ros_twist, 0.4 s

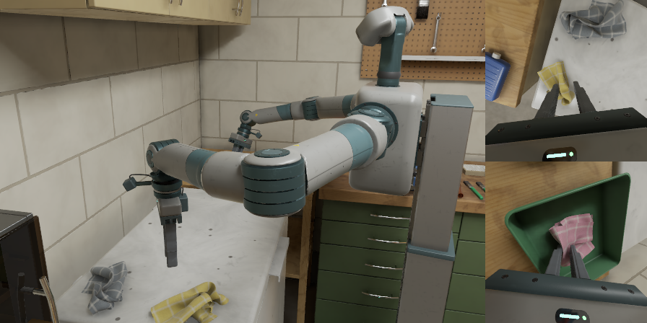R 769 -446 36, 19 38 -91, 23 88 42, 19. L 474 521 143, 0 0 -100, 64 -77 0, 39. Base. Camera -35 1243 665, 38 -87 -30, -91 -40 1

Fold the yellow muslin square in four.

right_twist: {linear: {x: 0.005, y: -0.025, z: 0.028}, angular: {x: -0.01, y: 0.03, z: -0.12}}
right_gripper: {position: 0.019}
left_twist: {linear: {x: 0.000, y: 0.000, z: 0.000}, angular: {x: 0.00, y: 0.00, z: 0.00}}
left_gripper: {position: 0.039}
cmd_vel: {linear: {x: 0.000, y: 0.000}, angular: {z: 0.000}}
